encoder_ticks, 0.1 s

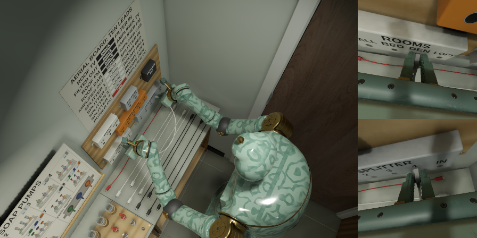R joints 47 0 -4 98 40 -115 41, 654 -213 187, 66 3 -75, 5 -100 0, 14. L joints 54 1 -30 92 37 -109 64, 659 81 189, 70 -3 -71, -4 -100 0, 14. Torso joints 271. Base. Camera 171 392 1593, 22 -36 -91, -87 -49 -2
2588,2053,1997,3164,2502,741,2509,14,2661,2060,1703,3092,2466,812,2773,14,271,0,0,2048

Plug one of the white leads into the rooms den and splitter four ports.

2593,2065,1988,3142,2489,787,2496,0,2662,2057,1704,3090,2469,805,2775,28,271,0,0,2048
